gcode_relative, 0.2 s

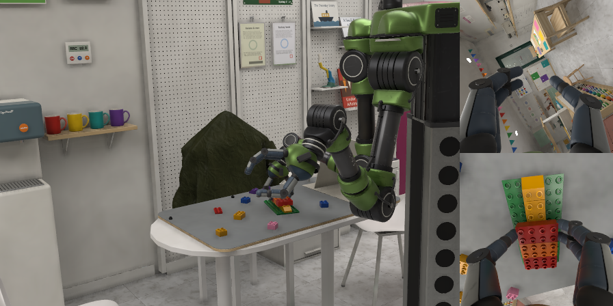R 380 -409 787, -1 -2 -100, -97 -24 1, 58, tips 0 -36 145, 12 39 146, -12 39 146. L 490 551 1112, 91 28 -29, -39 38 -84, 43, tips 0 30 145, 12 -29 146, -12 -29 146. Base. Camera 512 1730 1422, 3 -98 -20, -100 -2 -4

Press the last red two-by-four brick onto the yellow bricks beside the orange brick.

T1 G91 G1 X-0.9 Y0.7 Z-4.0 A0.0 B0.0 C0.0 S43.5
T2 G91 G1 X-0.2 Y0.5 Z-0.1 A0.0 B0.0 C0.0 S43.1
